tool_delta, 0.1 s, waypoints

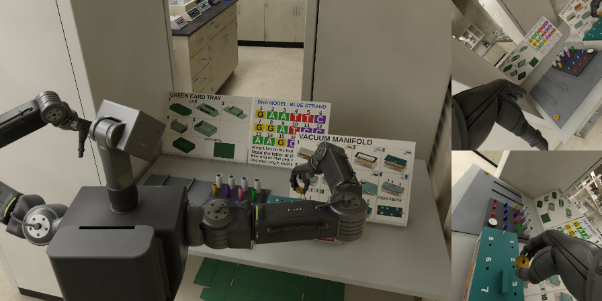R 218 814 1120, -1 100 0, -62 -1 78, 19, tips 13 22 105, 20 54 105, 5 52 106, -8 33 52, -17 31 49. L -446 606 1095, 0 100 0, -46 0 -89, 81, tips 13 10 103, 18 -89 104, 3 -90 105, -11 -90 102, -24 -88 86. Base. Camera 1780, -2 50 86, 100 4 0

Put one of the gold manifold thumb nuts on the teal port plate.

R451427491501499506485t501509498i499497499m500495498r500500499l500502499 L499500500500500499500 B500499501
